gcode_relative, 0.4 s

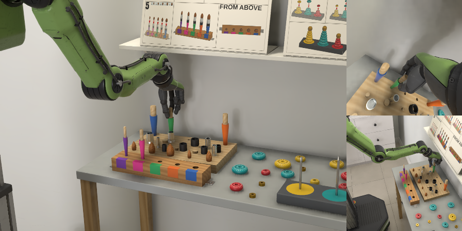R 662 -181 118, 5 0 -100, 100 -6 5, 27, tips 15 26 124, 24 67 126, 6 67 126, -10 40 66. Base. Camera -969 -985 707, 85 42 -31, 43 -90 -3

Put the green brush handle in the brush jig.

G91 G1 X0.2 Y0.1 Z-17.3 A0.0 B0.0 C0.0 S8.9
M100 (thumb) 0.1 3.5 0.0
M100 (index) 0.0 -7.3 -0.9
M100 (middle) 0.0 -6.3 -1.0
